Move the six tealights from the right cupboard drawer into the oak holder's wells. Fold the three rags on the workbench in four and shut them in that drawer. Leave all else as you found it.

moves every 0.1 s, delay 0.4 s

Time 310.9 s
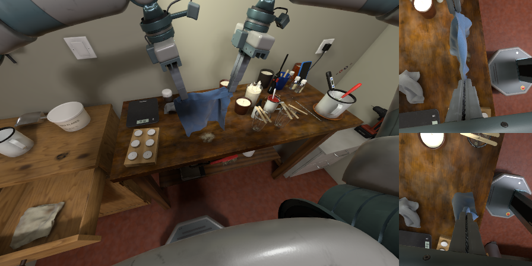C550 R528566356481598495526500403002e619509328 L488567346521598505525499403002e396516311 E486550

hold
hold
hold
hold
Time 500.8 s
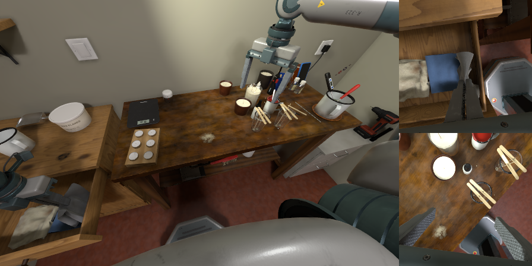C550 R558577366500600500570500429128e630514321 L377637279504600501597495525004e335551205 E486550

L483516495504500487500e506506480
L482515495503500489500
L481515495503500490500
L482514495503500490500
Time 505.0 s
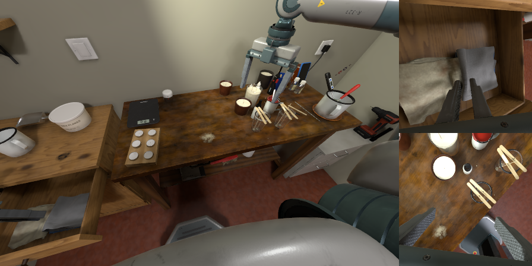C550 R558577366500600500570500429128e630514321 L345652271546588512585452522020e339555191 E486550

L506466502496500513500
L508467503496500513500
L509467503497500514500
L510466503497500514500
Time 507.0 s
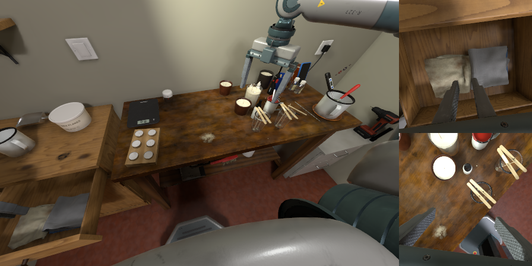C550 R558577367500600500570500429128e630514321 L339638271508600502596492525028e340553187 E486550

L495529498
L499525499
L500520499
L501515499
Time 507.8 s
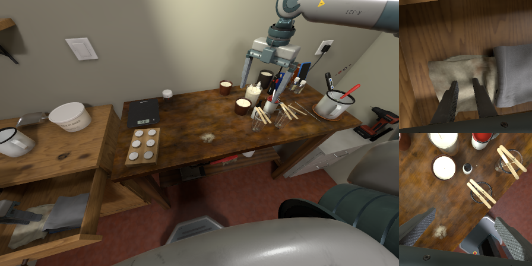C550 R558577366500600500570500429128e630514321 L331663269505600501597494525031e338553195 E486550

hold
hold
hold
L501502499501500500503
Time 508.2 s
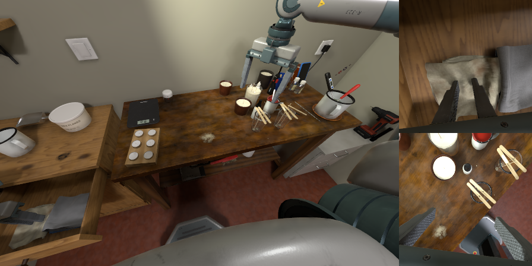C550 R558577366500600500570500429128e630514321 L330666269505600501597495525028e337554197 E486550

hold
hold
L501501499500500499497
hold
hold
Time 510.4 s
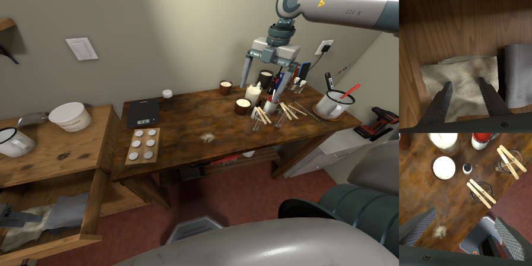C550 R558577367500600500570500429128e630514321 L326666268510599503596489525056e337554196 E486550

L508499501
L507497501500500501500
L505485501
L503470500e504500488
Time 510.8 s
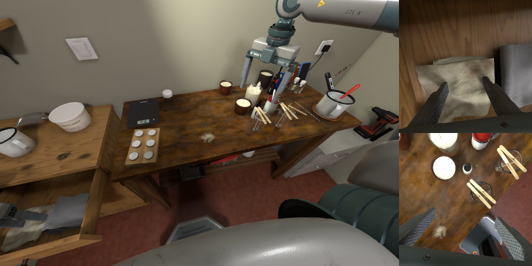C550 R558577367500600500570500429128e630514321 L328665268509600502596491525074e337554196 E486550

Re499496500 L503459500e504501483
L505453499500500500492
L510451499499500501500
L514449498499500503493
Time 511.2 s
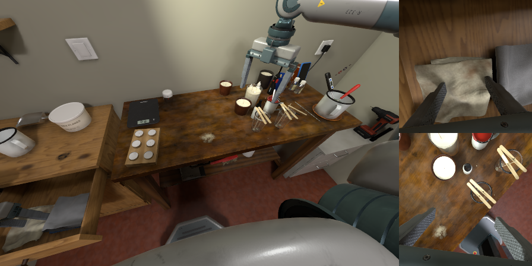C550 R558577366500600500570500429128e630514321 L330664269508600502597492525083e337553195 E486550

L518447499498500504500
L521445499499500504492
L522444498498500504500
L522447498499500504500
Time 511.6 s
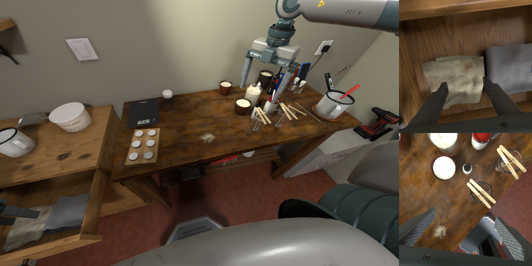C550 R558577366500600500570500429128e630513321 L331650269507600502596492525075e339554188 E486550

L516463498499500503500
L509480499
hold
hold
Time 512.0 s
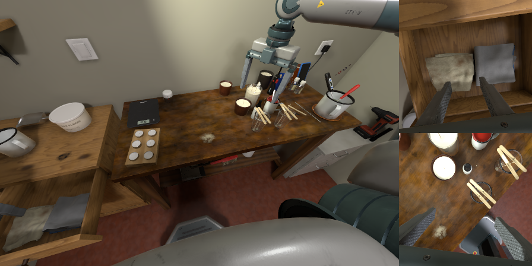C550 R558577367500600500570500429128e630513321 L338632269502600501597497525060e341553184 E486550

hold
hold
L508508504499500504493
L515516509498500508487
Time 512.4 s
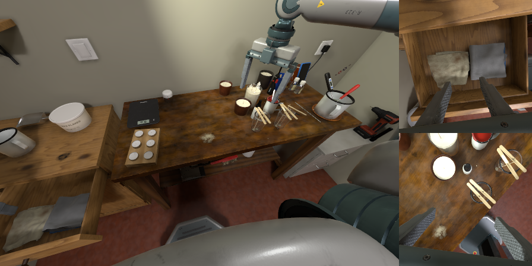C550 R558577367500600500570500429128e630513321 L341623269499600500597500525060e341553183 E486550

L522523513497500511500
L523524515497500512494
L523525514497500512500
L523524514497501511493
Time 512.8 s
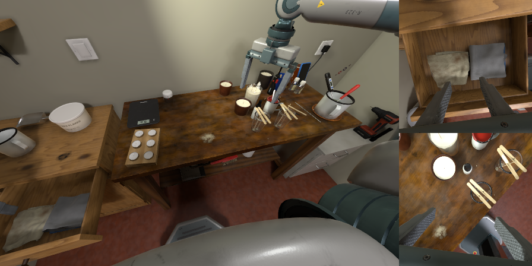C550 R558577367500600500570500429128e630513321 L342623269499600500597501525060e341553184 E486550

L523524514497501511500
L523524514497500511494
L523524515498500512500
L523524515498500512494e497507564
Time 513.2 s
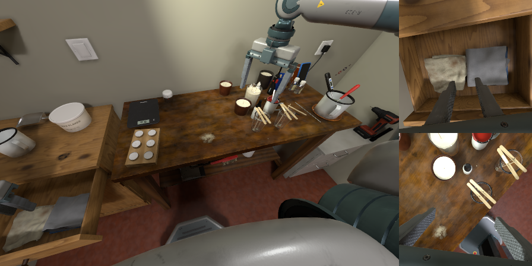C550 R558577367500600500570500429128e630513321 L349632274485599496596515525041e337552195 E486550

L523524515498500512500e500507567
L523523515497500511494
L523523514497500511500
L522522513497500511500
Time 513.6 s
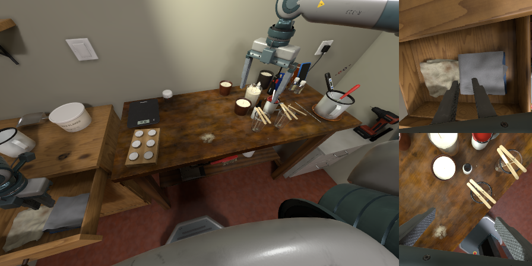C550 R558577366500600500570500429128e630513321 L356640279472596492593529524028e334553212 E486550

L516516509
hold
L503502501500500501500
hold
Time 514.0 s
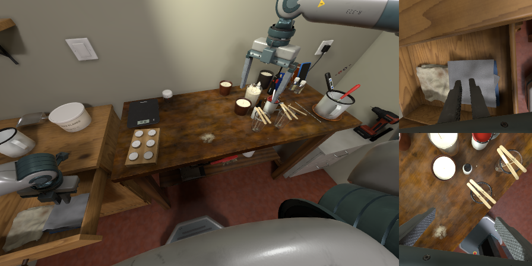C550 R558577366500600500570500429128e630513321 L364648284459591489588542523016e335556235 E486550

hold
hold
hold
L495489492502500495500
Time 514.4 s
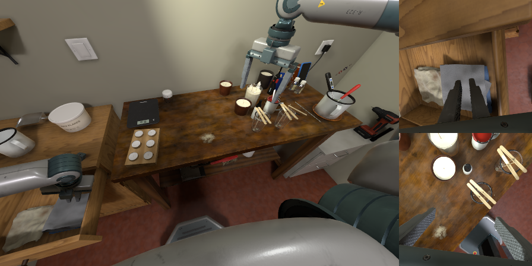C550 R558577366500600500570500429128e630513320 L368653286453588488585548522016e338560246 E486550

L490480484503500489500
L486472478504500485500
L485470476504500484500
L485471475504500484500
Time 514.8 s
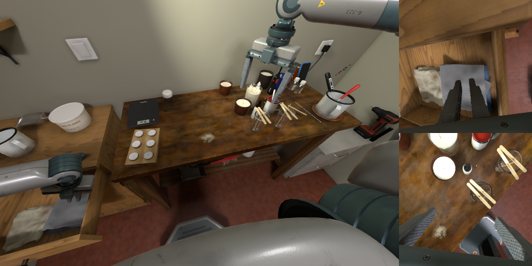C550 R558577366500600500570500429128e630513321 L368653286453588488585548522016e338560247 E486550

L486474472505500484497
L487480464506501483500
L488485454508501484497
L489489445510501484500e534506392
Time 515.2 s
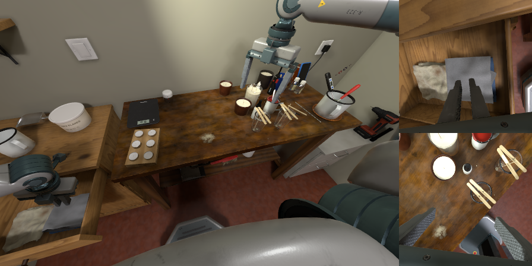C550 R558577366500600500570500429128e630513321 L364645281466594491591535524016e334555226 E486550

L490492440510501484500e543508394
L492495439510501484500e551510400
L494497439510501485497e556510412
L498499441510501488500e559508421
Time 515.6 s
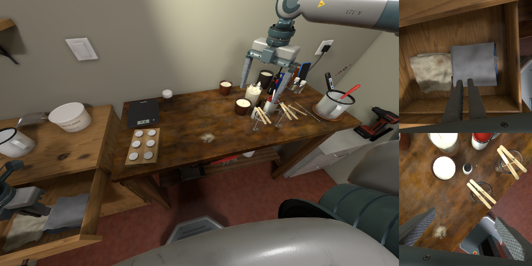C550 R558577366500600500570500429128e630513321 L359638270485599498596515524010e337553194 E486550

L502503442510501492495e561506431
L505508447510501494500e559507442
L507514453509501496500e555509452
L507525465506501497500
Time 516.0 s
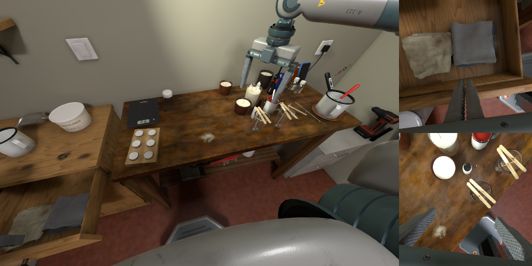C550 R558577367500600500570500429128e630513321 L356636250504599510597494524004e354555160 E486550

L505536476503500499500
L502546488e507516497
L501548495e499518503
L500535498
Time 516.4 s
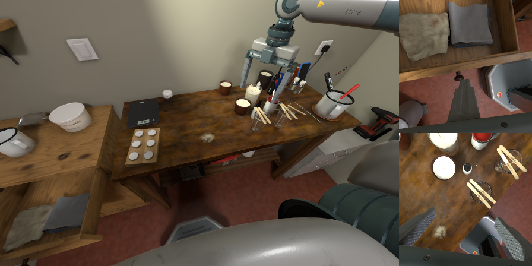C550 R558577367500600500570500429128e630513322 L357638232513597521596483521000e374558138 E486550

L500518499
hold
L501500499
hold
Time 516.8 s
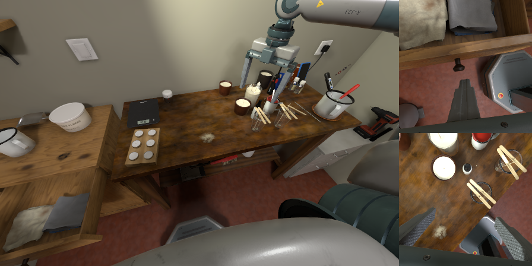C550 R558577367500600500570500429128e629513322 L358652226514596524596481521000e379563135 E486550

hold
L499499505501500501500
L497499511
L496499516502500502500
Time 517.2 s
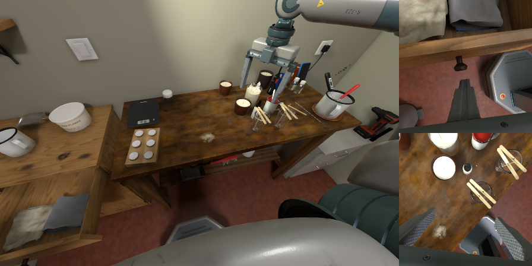C550 R558577367500600500570500429128e630513322 L358657226514596524596481521000e378564135 E486550

L495499518502500502500e490507509
L495499521502499503500e490508509
L494499525503499504500e488511513
L492499531504499505500e484510517
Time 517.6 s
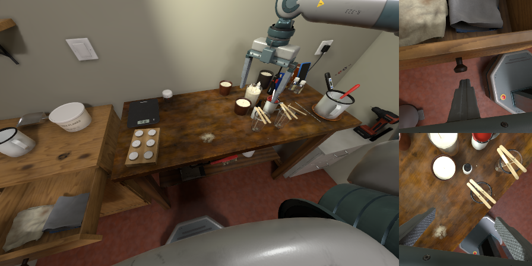C550 R558577367500600500570500429128e630513322 L357657227513596524596482521000e378565136 E486550

L491499536504499505500e482511518
L490499539505499505500e479510523
L489499542505499505500e478510524
L489499543505499506500e477509526
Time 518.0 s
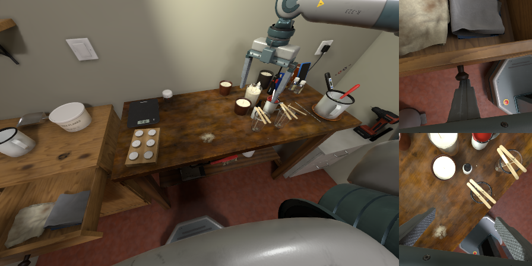C550 R558577367500600500570500429128e630513322 L356657234510596526596484521000e374567140 E486550

L489498543505499506500e477508527
L489498542505499506500e478508528
L489498543505498506500e478507529
L488498543505498506500e476501532
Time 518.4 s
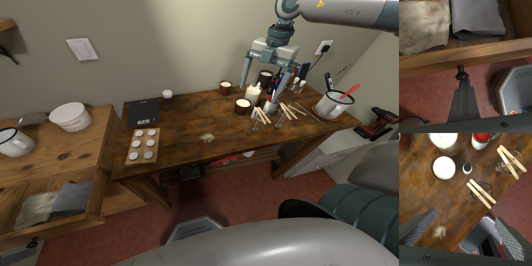C550 R558577367500600500570500429128e630513322 L352657247504595531597489522000e367570146 E486550

L488498543505498506500e471488536
L489498541505498505500e469478540
L490499540505499505500e468470543
L491499537e471472545
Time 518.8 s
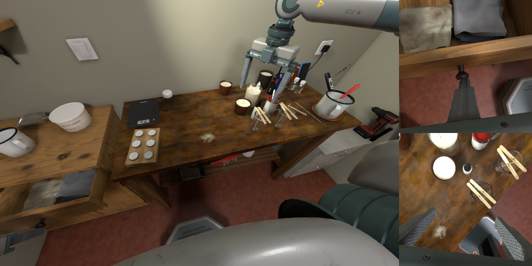C550 R558577367500600500570500429128e630513322 L348657262497593536597494523000e360573156 E486550

L492499535e474475545
L493499530e478477543
L494499526e483482536
L496499521e487485529
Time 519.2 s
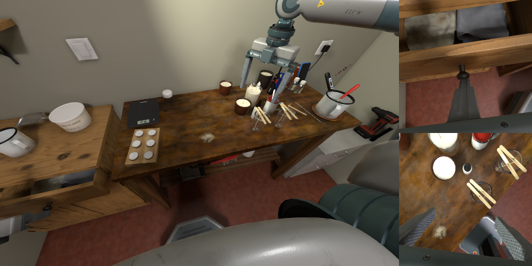C550 R558577367500600500570500429128e630513321 L344657276490591541597499525000e350567168 E486550

L497499516e491491524
L498498512e493492519
L498498509
hold
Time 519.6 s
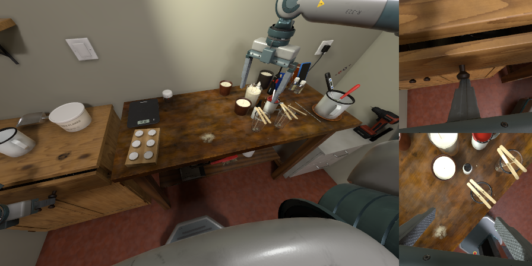C550 R558577367500600500570500429128e630513321 L342657287489590542597500525000e342559182 E486550

L500499503
hold
L501499499
hold
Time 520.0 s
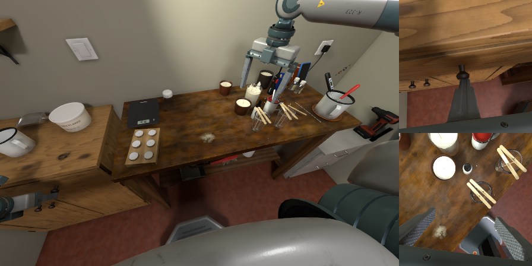C550 R558577367500600500570500429128e630513321 L340657292489590542597500525000e339556188 E486550

hold
hold
L502492487499500499520
L502485474498500498540e509498473
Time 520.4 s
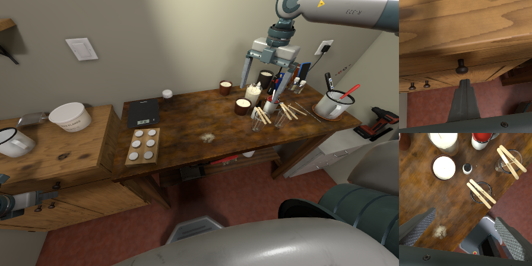C550 R558577366500600500570500429128e630513321 L340657292489590542597500525000e339556189 E486550

L502478464497500497500
L502475462496501497528
L500471465496501496500
L498468467495501496522
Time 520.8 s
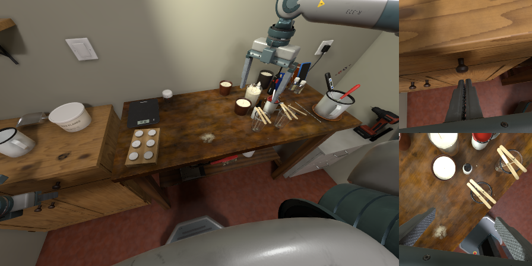C550 R558577366500600500570500429128e630513321 L341656290490590541597500525018e339556188 E486550

L496465469495501496500e515499472
L495463470494501496522e514500474
L494462470494501496500e513502478
L494461470494501495522
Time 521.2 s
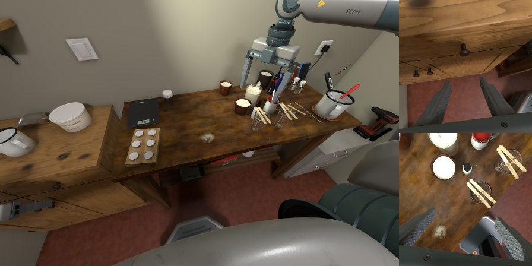C550 R558577367500600500570500429128e630513321 L340647279493592538597497524076e345555175 E486550

L493461469494501495500
L494463471495501496500
L496473480496501497500
L499486489
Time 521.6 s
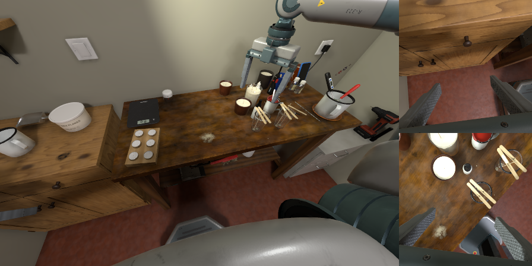C550 R558577367500600500570500429128e630513321 L339635269498595532597494523120e350555165 E486550

hold
hold
hold
hold
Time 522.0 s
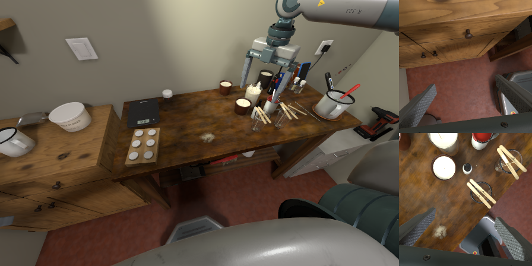C550 R558577367500600500570500429128e630513321 L337624260503596527597491523128e354554160 E486550

hold
hold
hold
hold
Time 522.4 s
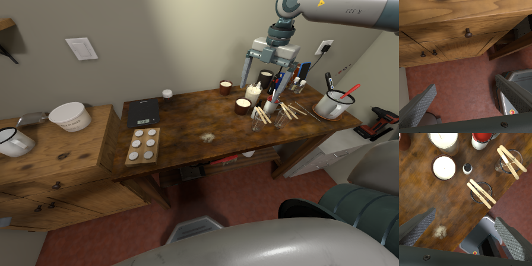C550 R558577367500600500570500429128e630513321 L337623260503597526597491522128e354554159 E486550

hold
hold
hold
hold
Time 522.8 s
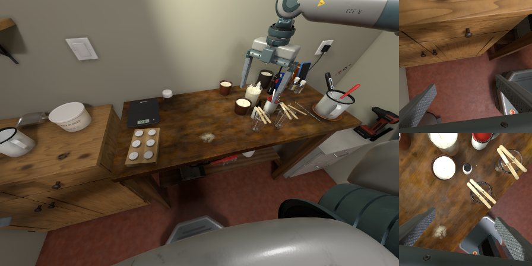C550 R558577367500600500570500429128e630513321 L337623260503597526597491522128e354554159 E486550

hold
hold
hold
hold
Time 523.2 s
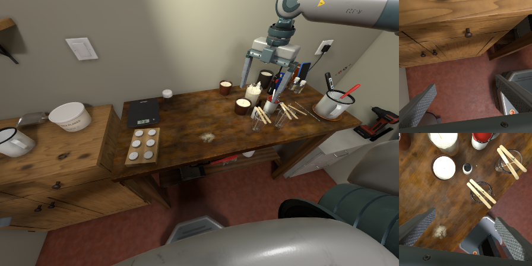C550 R558577367500600500570500429128e630513321 L337623260503597526597491522128e354554159 E486550

done
